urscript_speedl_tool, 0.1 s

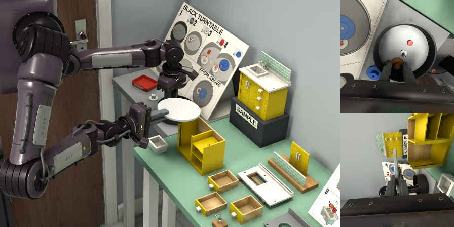R 11 980 1432, 76 11 64, -8 99 -7, 7. L 38 1117 1709, 0 100 0, -60 0 -80, 26. Base. Camera 1154, 2 56 83, 100 -3 0

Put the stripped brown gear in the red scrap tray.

speedl(in_tool([0.000, 0.000, 0.000, 0.00, 0.00, 0.00]), a=5) # right
rq_move(255) # right
speedl(in_tool([-0.002, -0.010, -0.001, 0.00, 0.00, 0.00]), a=5) # left
rq_move(254) # left
set_base([0.000, 0.000, 0.00])
